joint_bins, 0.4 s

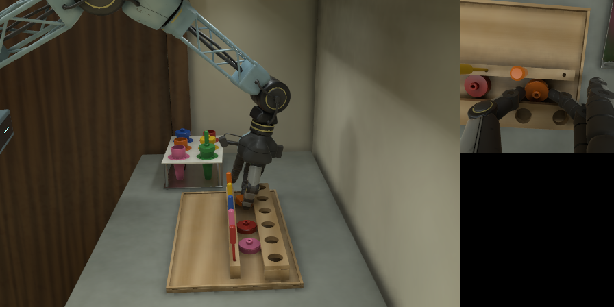R joints 21 57 21 78 -20 61 -75, 794 -102 42, -21 4 -98, 18 98 0, 43, tips 0 -35 176, 30 105 172, 0 31 178, -30 99 175. Torso joints 567. Camera 508 -1234 570, 20 92 -33, 98 -22 -2

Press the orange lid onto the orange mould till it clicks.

121 152 128 80 136 192 119 46 128 128 128 128 128 128 128 128 128 128 125 129 128
